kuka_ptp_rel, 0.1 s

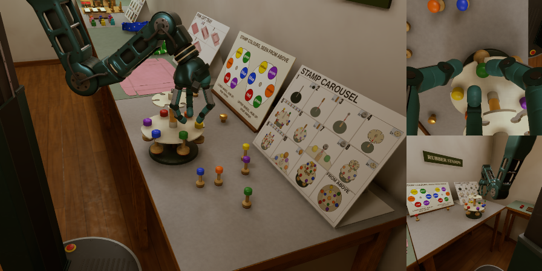R joints 9 10 120 -10 -93 -168, 455 -76 1044, -1 1 -100, -91 41 2, 31, tips 0 -24 153, 20 12 152, -20 12 152. Torso joints 827. Base. Camera 452 -903 1451, 4 87 -49, 100 -3 2

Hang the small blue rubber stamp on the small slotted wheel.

PTP_REL {A1 1.77, A2 0.04, A3 -4.16, A4 0.35, A5 4.16, A6 0.00}
GRIP(30.8)
